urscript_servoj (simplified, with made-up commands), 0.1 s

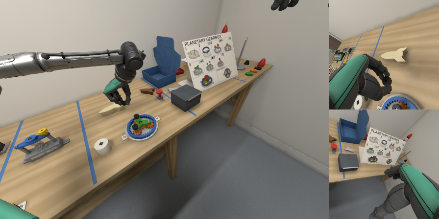R joints 136 41 -71 92 -90 101 -137, 521 -141 388, 0 0 -100, 99 16 0, 96, tips 15 -12 123, 21 106 124, 4 106 125, -13 107 122, -28 104 102. L joints 133 51 -115 104 80 -110 135, 530 314 105, 1 1 -100, 0 -100 -1, 17, tips 15 -29 124, 24 -62 126, 6 -61 125, -10 -43 56, -22 -42 51. Torso joints 142. Base. Camera 204 24 386, 72 23 -66, 25 -97 -7
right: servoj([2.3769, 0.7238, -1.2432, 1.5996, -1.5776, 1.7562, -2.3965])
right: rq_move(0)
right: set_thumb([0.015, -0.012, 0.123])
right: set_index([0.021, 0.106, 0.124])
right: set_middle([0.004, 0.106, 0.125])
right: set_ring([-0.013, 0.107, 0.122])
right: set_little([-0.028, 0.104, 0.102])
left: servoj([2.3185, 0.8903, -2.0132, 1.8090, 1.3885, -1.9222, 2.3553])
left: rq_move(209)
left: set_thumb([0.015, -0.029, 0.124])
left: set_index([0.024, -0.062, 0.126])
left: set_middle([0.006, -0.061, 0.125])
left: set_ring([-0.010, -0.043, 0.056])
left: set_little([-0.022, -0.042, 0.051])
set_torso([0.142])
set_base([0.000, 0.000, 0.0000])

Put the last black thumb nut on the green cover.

right: servoj([2.3793, 0.7226, -1.2419, 1.5975, -1.5771, 1.7578, -2.3970])
left: servoj([2.3861, 0.7218, -2.0923, 1.7970, 1.5953, -1.9145, 2.5723])
left: rq_move(249)
left: set_thumb([0.016, -0.040, 0.121])
left: set_index([0.023, -0.055, 0.123])
left: set_middle([0.006, -0.055, 0.123])
set_base([0.000, 0.000, -0.0002])
